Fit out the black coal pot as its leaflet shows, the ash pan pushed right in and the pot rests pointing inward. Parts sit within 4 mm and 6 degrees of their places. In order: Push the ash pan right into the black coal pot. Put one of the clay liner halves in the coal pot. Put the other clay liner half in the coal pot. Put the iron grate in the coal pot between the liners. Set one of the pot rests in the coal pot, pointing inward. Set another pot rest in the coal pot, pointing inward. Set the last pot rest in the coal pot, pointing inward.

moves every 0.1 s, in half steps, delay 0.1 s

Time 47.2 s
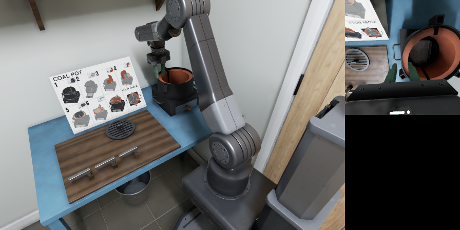C539 R479629485501600501576499565030e511532406

R454518454500462500500
R454524452500462500500
R454526452500460500500
R454528452499460502500
R456528453499460502500
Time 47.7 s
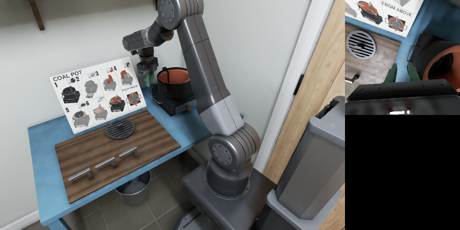C539 R466636473500600501548499588030e506532401

R456528453500460500500
R456528455500462500500
R456528455498462499500
R456528455500460500500
R454528452499460502500
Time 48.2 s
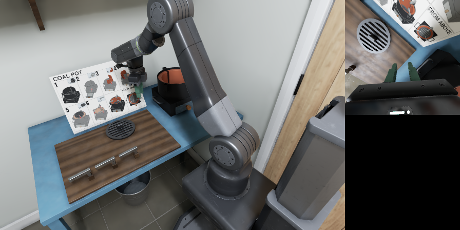C539 R454644461501600501512499599030e499534398

R456528453499462502503
R456528455500462500500
R456528455500460500500
R456528453498460499500
R456528453499462502500
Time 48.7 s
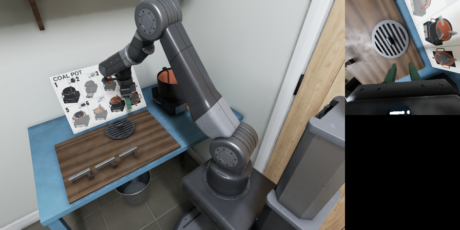C539 R442651449500600501479500598033e492536394

R456530455499462502500
R457530455500462500500
R464540461500468500500
R474546471500476500500
R486542485499486502500
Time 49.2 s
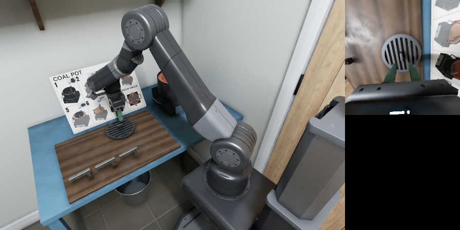C539 R431661438501600500449500586033e483541391

R495528494499494502500
R503512499
R503502499
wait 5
R504498501
hold
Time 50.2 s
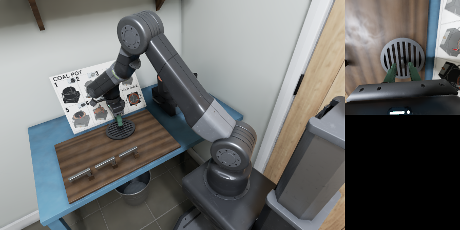C539 R430666437500600500445500583033e480544391

hold
hold
R502510501
R502520501
R502530501
